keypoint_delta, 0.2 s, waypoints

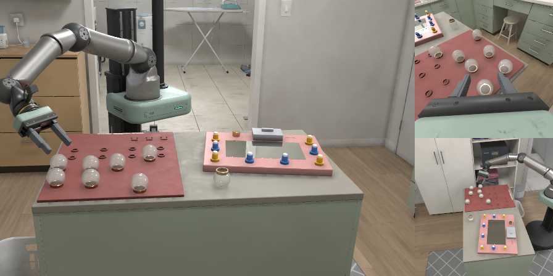R -408 476 1175, 71 57 -41, -50 0 -87, 62. Base. Camera 563, 1 35 94, 100 -3 0

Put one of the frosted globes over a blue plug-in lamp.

R500503500501500500501500500 B500500500
